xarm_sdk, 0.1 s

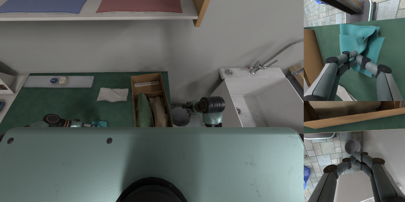R 325 -232 157, 25 5 -97, 97 0 25, 0, tips 0 -4 145, 12 5 146, -12 4 146. L 224 410 41, -1 -57 -82, 2 82 -57, 0, tips 0 13 143, 12 -1 145, -12 0 145. Base. Head 0 66. Camera 111 2 770, 41 0 -91, 0 -100 0
right.set_servo_cartesian([325.0, -231.6, 157.5, 165.6, -2.8, 91.0])
right.set_gripper_position(0)
right.move_thumb(0.0, -4.5, 145.0)
right.move_index(11.5, 4.5, 146.0)
right.move_middle(-11.5, 3.9, 146.2)
left.set_servo_cartesian([224.2, 409.5, 40.6, -145.5, 0.0, 179.0])
left.set_gripper_position(0)
left.move_thumb(0.0, 13.0, 143.2)
left.move_index(11.5, -0.7, 144.9)
left.move_middle(-11.5, 0.4, 145.0)
base.move(0.0, 0.0, 0.0)
head.move(0.0, 65.8)

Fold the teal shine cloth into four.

right.set_servo_cartesian([325.1, -231.5, 157.5, 165.5, -2.9, 91.0])
right.set_gripper_position(3)
right.move_thumb(0.0, -2.9, 144.8)
right.move_index(11.5, 3.5, 145.5)
right.move_middle(-11.5, 2.4, 145.4)
left.set_servo_cartesian([223.9, 410.1, 40.1, -145.8, 0.0, 179.0])
left.move_thumb(0.0, -6.9, 133.7)
left.move_index(11.5, 14.8, 135.9)
left.move_middle(-11.5, 16.4, 135.6)
base.move(0.0, -0.1, 0.0)
